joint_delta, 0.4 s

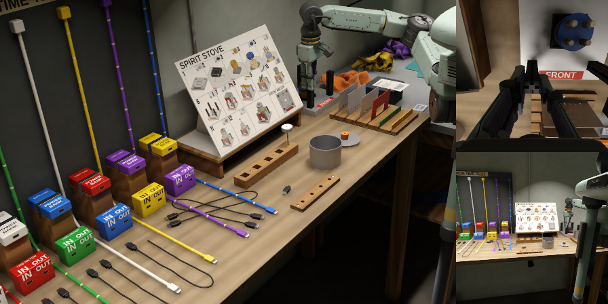R joints 45 105 -77 95 -74 101 -137, 733 46 976, 1 0 -100, 19 -98 0, 19. Torso joints 618. Base. Camera -484 1326 1703, 70 -52 -49, -63 -78 -8

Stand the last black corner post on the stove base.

R501500500501500499501510 B500500500
